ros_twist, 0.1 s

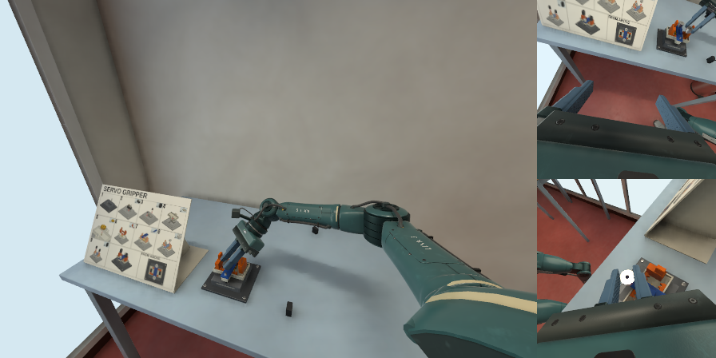R 530 -126 916, -1 76 -65, 100 1 0, 23. L 439 270 981, 51 -52 -69, -71 -71 0, 110. Base. Camera 111 -44 1360, 81 -44 -39, -48 -88 0

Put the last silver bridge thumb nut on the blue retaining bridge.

right_twist: {linear: {x: 0.009, y: 0.015, z: -0.029}, angular: {x: -0.01, y: -0.03, z: 0.02}}
right_gripper: {position: 0.000}
left_twist: {linear: {x: 0.000, y: 0.000, z: 0.000}, angular: {x: 0.00, y: 0.00, z: 0.00}}
left_gripper: {position: 0.110}
cmd_vel: {linear: {x: 0.000, y: 0.000}, angular: {z: 0.00}}
